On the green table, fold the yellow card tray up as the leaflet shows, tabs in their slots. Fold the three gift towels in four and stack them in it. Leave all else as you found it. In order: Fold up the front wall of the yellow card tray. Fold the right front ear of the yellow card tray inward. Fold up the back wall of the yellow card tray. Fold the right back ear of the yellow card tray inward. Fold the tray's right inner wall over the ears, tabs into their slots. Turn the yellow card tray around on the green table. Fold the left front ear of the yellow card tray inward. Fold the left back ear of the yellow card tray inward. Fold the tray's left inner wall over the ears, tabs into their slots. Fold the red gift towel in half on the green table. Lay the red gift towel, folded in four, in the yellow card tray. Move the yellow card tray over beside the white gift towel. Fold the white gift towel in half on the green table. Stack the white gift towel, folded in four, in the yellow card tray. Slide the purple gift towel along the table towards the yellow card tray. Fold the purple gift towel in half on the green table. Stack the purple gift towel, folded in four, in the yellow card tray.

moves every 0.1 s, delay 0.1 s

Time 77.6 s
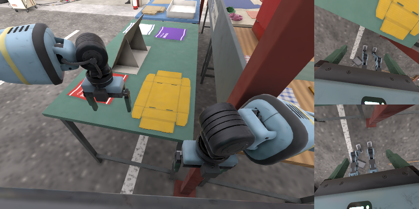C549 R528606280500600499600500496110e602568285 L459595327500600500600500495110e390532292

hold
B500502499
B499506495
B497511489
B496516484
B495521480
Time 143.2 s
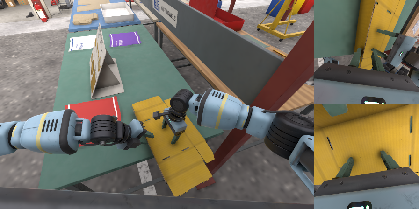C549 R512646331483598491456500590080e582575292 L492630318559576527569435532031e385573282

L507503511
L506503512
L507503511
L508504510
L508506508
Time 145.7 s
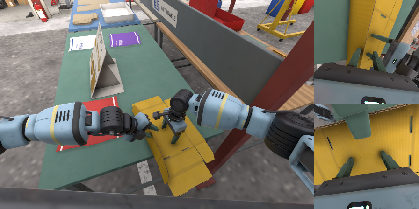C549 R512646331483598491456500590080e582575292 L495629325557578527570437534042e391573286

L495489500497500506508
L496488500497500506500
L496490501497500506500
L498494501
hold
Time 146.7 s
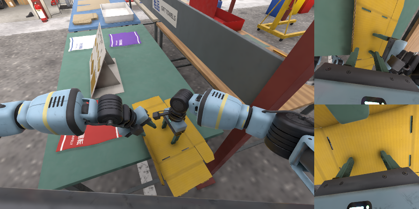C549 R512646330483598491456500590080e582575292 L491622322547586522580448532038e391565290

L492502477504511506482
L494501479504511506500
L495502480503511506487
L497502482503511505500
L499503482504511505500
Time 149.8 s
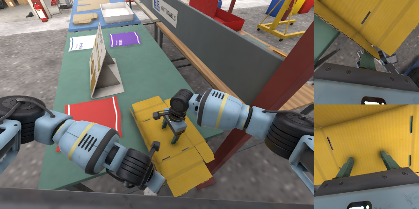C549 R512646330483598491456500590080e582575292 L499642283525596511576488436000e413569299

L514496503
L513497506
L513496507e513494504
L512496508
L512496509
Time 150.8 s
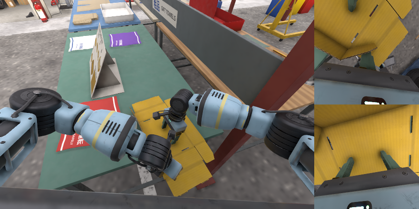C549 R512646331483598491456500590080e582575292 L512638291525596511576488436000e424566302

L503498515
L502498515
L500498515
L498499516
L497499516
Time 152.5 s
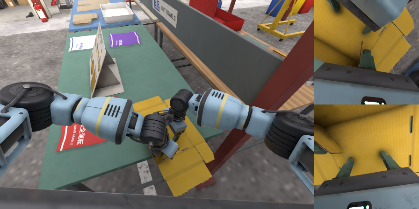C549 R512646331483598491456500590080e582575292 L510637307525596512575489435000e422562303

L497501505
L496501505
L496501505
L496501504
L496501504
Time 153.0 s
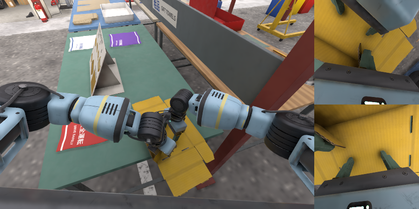C549 R512646331483598491456500590080e582575292 L508637309525596512575489435000e420562303

L495501503
L496501503
hold
hold
hold
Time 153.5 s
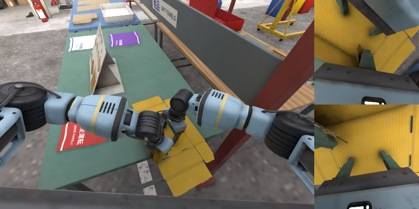C549 R512646331483598491456500590080e582575292 L506637310525596512575489435000e418562302

L499500501500500499500
L498500502
L497501502500499498500
L497501502501499498500
L496500502501500498500
L495500503
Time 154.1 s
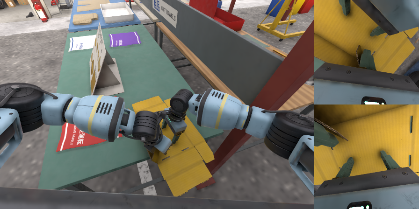C549 R512646331483598491456500590080e582575292 L505637311527595513575487435000e416562302

L496501503500500498500
L497501502
L496501501501500498500
L495501502501500498500
L496501501
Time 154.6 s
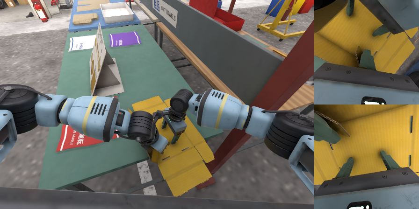C549 R512646331483598491456500590080e582575292 L503637311530594514575486435000e412562301

hold
hold
L507497498499500502500
L513492495498500504500
L514490491498500505500
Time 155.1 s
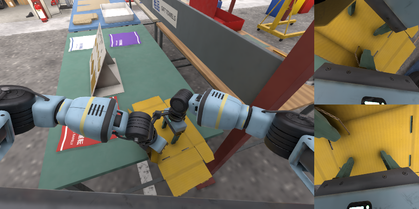C549 R512646331483598491456500590080e582575292 L503637311530594514575486435000e413562301

L511490488
L509489486
L508488485500500501500
L506487486
L504485486
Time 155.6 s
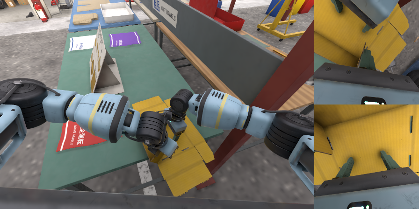C549 R512646331483598491456500590080e582575292 L509631304525596512575488435000e420559303

L499484487
L497484489
L498491494
hold
hold
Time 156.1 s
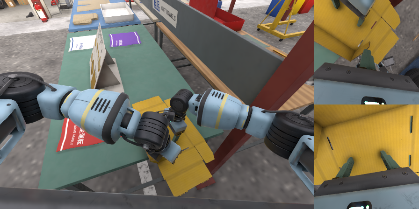C549 R512646331483598491456500590080e582575292 L509623298525596512575489435000e420556304

hold
hold
L493499503498495499510
L487499506496489499519
L484500507496487499500
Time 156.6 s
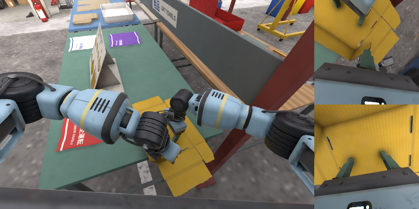C549 R512646331483598491456500590080e582575292 L508623298525596512577488438002e419556304

L485500506496487500513
L486500506496487500500
L487500507496487499510
L487500508496487499500
L487500508496487500510
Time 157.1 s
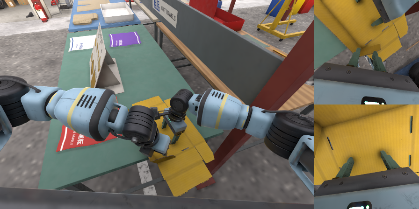C549 R512646331483598491456500590080e582575292 L500623301523597511590483460039e411557301

L489500509497488500500
L489501509497488499500
L490501509496487500500
L490501510496487501504
L491502510497488501500
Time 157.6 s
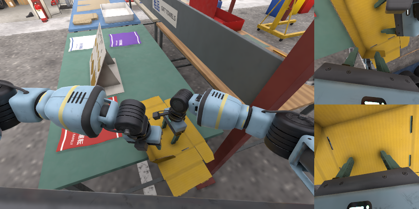C549 R512646331483598491456500590080e582575292 L494623306522597510597480484049e405557299

L491503510497487501500e495498499
L491503510497487501500
L491504511497487501504
L491505511497487501500
L491506511497487501500
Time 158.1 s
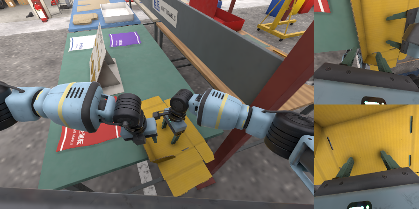C549 R512646330483598491456500590080e582575292 L489624311518598509598482509057e403557298

L491507512496488501500
L492509513496488501503
L493514515497487501500
L496520517498488501495
L504527515499492501500
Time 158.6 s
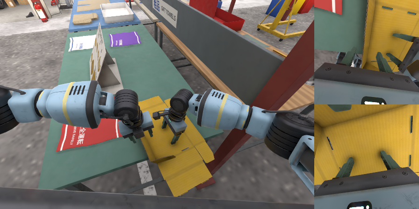C549 R512646330483598491456500590080e582575292 L484628318514599506593485534060e402560297

L510530512499496500500
L507520506499498500500
L502506503
hold
hold
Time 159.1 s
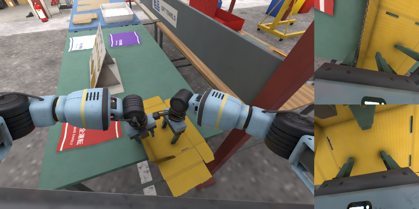C549 R512646330483598491456500590080e582575292 L487639323513599505590487542055e408566298

hold
hold
L500501500500500500497
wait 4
L500500501
L500500501500500500497
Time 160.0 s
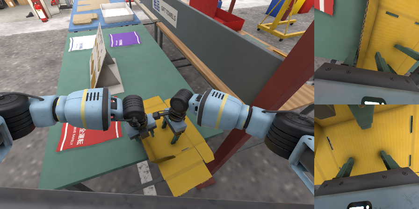C549 R512646330483598491456500590080e582575292 L487639323513599505590486542052e408566298

hold
L500500501500500500497
hold
L500501500500500500497
hold
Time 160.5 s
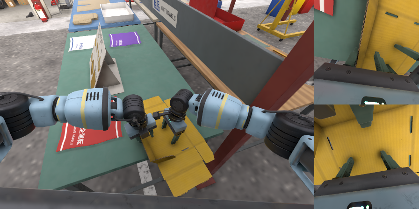C549 R512646330483598491456500590080e582575292 L487639323513599505590486542046e408566298

L500501500500500500497
hold
L500500501500500500497
hold
L500500501500500500497
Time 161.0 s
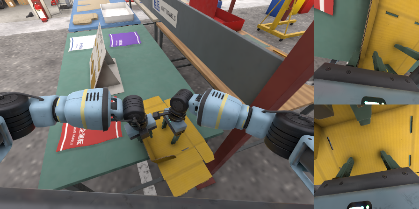C549 R512646330483598491456500590080e582575292 L487639322513599505590486542037e408566298

hold
L500501501500500500497
hold
L500501501500500500497
hold
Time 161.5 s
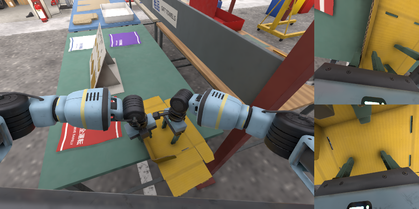C549 R512646330483598491456500590080e582575292 L487639323513599506590486542032e408566298

L500501500500500500497
hold
L499500501499500500497
L499500501
L500500501500500500497
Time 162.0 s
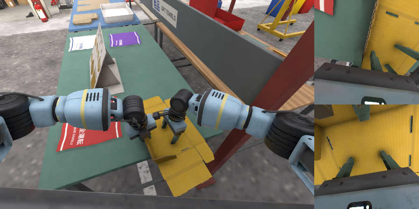C549 R512646330483598491456500590080e582575292 L487639323513599505590486542023e408566298

hold
L500501501500500500497
hold
L500501501500500500497
hold
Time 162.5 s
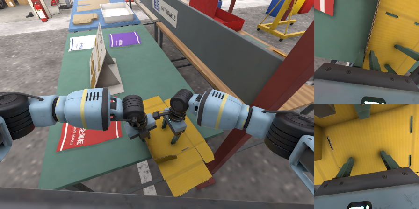C549 R512646330483598491456500590080e582575292 L487639323513599505590486542017e408566298

L501500500500500500497
hold
L500500501500500500497
hold
L500501501500500500497
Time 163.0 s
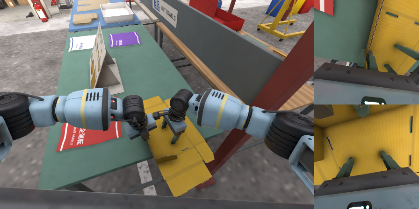C549 R512646330483598491456500590080e582575292 L487639323513599506590486542006e408566298

hold
hold
hold
hold
L500501501500500500506
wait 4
R503497497499501501500
R507486496498504501497
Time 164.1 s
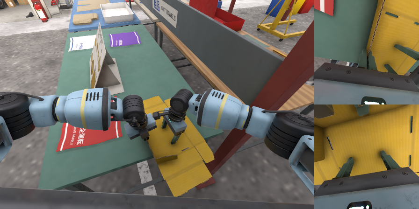C549 R512646330483598491456501590080e582575292 L487639323513599506590486542003e408565298

R509482498497508501500
R509488498496511501496
R507494497495513501500 L500501499
R507495497495514501500
R507496497495514501500 L498501499
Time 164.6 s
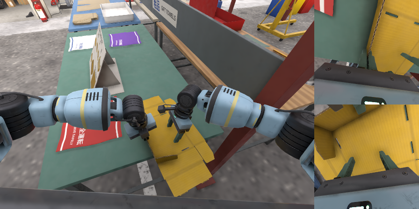C549 R516639328479597488474506596074e588573290 L487639323513599506590486542003e408565298

R508497497495514501496 L495501499500501500500
R508497497495513501500 L494501498500502500500
R507497496495513501497 L494501498499502500500
R507498496494513501500 L494501498499502500500
R507498497495513501500e509498497 L494501498
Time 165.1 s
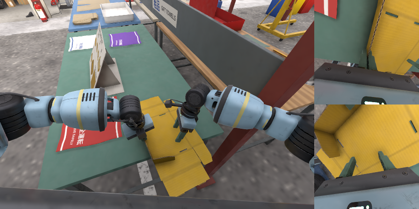C549 R520637327474595485499515599067e594574288 L484639322513599505591486539003e405565297

R507499497495514500500 L495501498500501500500
R506499496495514501495 L494501498500502500500
R506499496495513501500 L494501499
R506500495495513501500 L494501499500502501500
R506500495495513501500 L494501498
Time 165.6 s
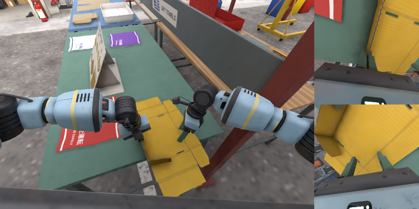C549 R524636325469594484524525594062e599574285 L481639321514599505592485537003e402565296

R506500495495513501496 L494501498500502500500
R505500495494513501500 L494501498500502500500
R505501494493513501500 L494501498500502501500
R505500494493513502500 L494501499
R505500494494513502496 L495501499500502500500
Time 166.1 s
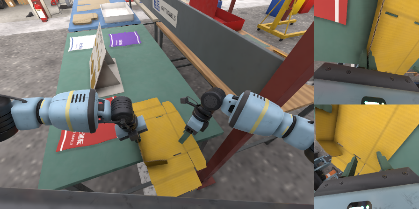C549 R527636322463591482546535581058e604576281 L478639320513599504593486534003e400564295

R505500494494512502500 L494501498500502500500
R506500494493512502500 L494501498500502500500
R506500494493513502500 L494501498
R505501494493513502497 L495501498499502501500
R505501493493512502500e509499492 L494501499
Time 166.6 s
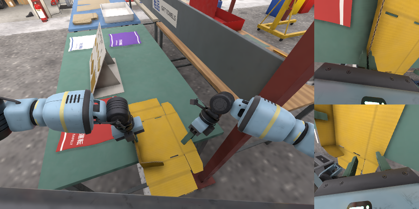C549 R530636318455587481563546563051e609577276 L475639319514599504594485531003e397564293

R505501493494512501500 L494501499500502500500
R505501493494513501500 L494501498500502500500
R505502492493513502496 L494501498
R505502493493513502500 L494501498500502500500
R505502493493512502500 L494501499500502500500
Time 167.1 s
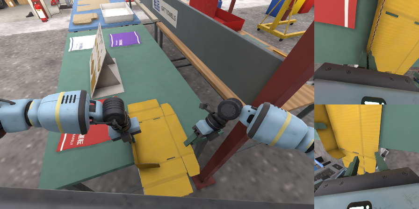C549 R533637315448584483574554539047e615578271 L472639319514599503595486528003e394563292

R504502492494512502500 L495501499500502501500
R505502493494512502500 L495501499
R503501496496507501500
R501500499499502500497
R499500500500500500497 L499501500
